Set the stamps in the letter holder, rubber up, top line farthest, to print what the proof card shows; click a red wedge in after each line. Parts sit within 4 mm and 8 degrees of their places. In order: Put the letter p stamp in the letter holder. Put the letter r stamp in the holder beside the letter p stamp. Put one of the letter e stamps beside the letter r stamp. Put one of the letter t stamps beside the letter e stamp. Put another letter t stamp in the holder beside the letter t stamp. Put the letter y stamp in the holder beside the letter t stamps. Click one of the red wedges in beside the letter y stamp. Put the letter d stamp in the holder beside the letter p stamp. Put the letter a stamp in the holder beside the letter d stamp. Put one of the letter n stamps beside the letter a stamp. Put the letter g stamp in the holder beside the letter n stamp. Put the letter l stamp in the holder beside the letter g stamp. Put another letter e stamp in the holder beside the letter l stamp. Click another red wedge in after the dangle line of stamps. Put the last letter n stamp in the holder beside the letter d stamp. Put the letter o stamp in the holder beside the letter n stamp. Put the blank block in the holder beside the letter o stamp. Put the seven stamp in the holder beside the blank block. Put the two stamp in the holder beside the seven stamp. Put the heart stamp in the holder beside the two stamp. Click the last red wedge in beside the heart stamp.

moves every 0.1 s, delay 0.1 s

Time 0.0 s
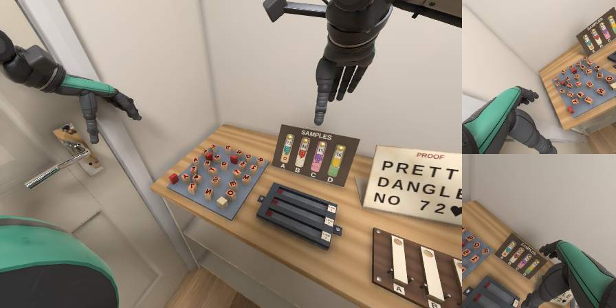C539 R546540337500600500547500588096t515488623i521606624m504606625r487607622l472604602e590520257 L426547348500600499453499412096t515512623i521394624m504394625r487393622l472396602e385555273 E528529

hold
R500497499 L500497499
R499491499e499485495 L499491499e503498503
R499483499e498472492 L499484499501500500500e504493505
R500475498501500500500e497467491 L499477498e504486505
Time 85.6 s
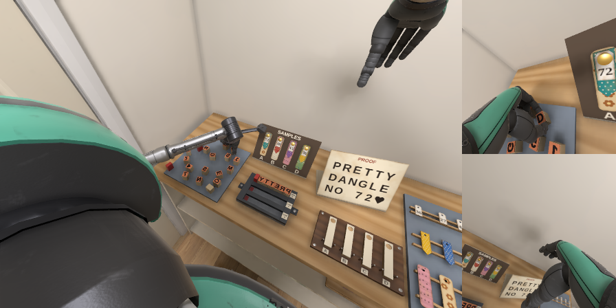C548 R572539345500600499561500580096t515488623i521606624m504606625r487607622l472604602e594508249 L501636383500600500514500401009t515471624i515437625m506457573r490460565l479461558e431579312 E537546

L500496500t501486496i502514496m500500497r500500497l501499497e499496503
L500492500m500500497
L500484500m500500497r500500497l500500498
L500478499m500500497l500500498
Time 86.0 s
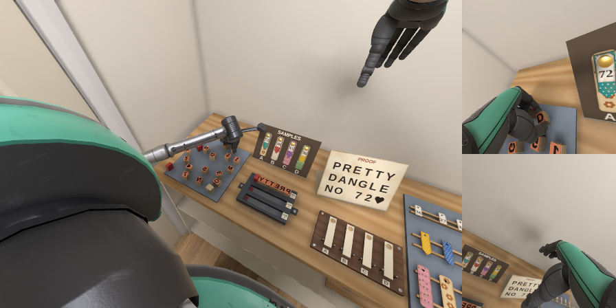C548 R572539345500600499561500580096t515488623i521606624m504606625r487607622l472604602e594508249 L501635383500600500514500401009t515471624i515437625m506456569r490460561l479460555e431578313 E537546

L501475499500502501500m500500497r500499497l500500498
L502478497500505501500
L505485492501513500500m500500497r500499498l500499499
L507493487501522500500
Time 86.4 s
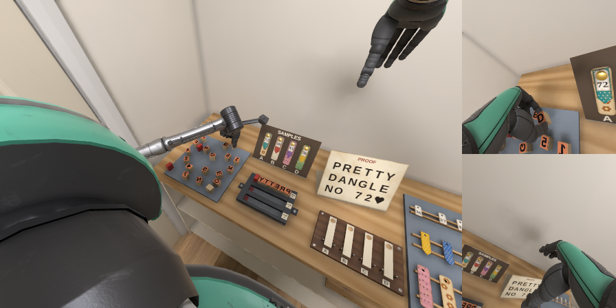C548 R572539345500600499561500580096t515488623i521606624m504606625r487607622l472604602e594508249 L501625382500600500508500400009t515471624i515437625m506456565r490459558l479460552e427575314 E537546

L511498481501532499500
L514499477501539499500m500499499r500499499l500499499
L515500475502543500500
L515500475502544500500
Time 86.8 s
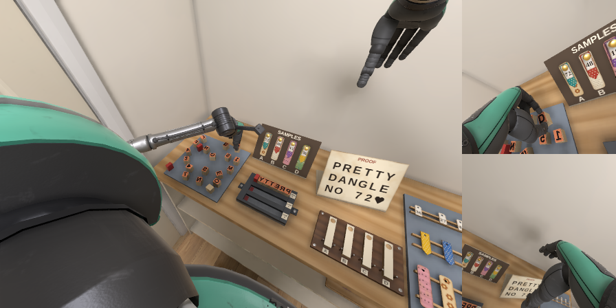C548 R572539345500600499561500580096t515488623i521606624m504606625r487607622l472604602e594508249 L506624375500600502467502406009t515471624i515437625m506456563r490459557l478459551e420569314 E537546

L515500474502545500500r499498499l500499500
L515499475502545500500
L514500475502545500500
L514500476503545501500
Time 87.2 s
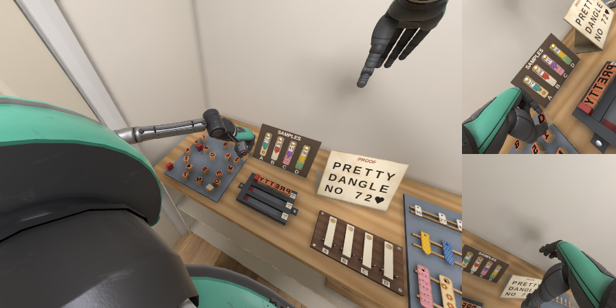C548 R572539345500600499561500580096t515488623i521606624m504606625r487607622l472604602e594508249 L512624364501600505416504446009t515471624i515437625m506455563r490457556l478458551e415561316 E537546

L514500476503544501500
L515499476502545501500
L515499476503545502500
L515500475503545502500
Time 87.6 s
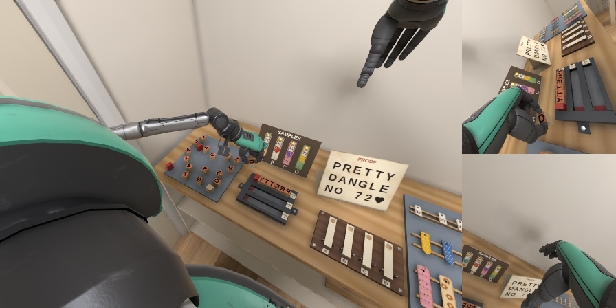C548 R572539345500600499561500580096t515488623i521606624m504606625r487607622l472604602e594508249 L519624353504600508401503517009t515471624i515437625m506455563r489457556l478458551e422563319 E537546

L515500475503545503500
L515500475504545503500
L515499476504545504500
L515500476504544504500
